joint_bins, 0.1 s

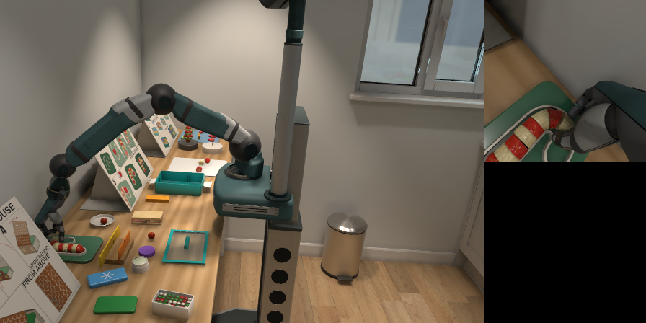R joints -25 53 76 37 17, 613 289 894, -40 1 -91, 90 16 -40, 2, tips 16 43 124, 16 77 108, 6 44 75. Torso joints 668. Base. Camera 31 1397 1621, 2 -93 -36, -100 -5 6

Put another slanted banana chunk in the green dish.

128 128 128 128 128 0 129 121 130 128 129 128 128 128 128 128 128 128 128
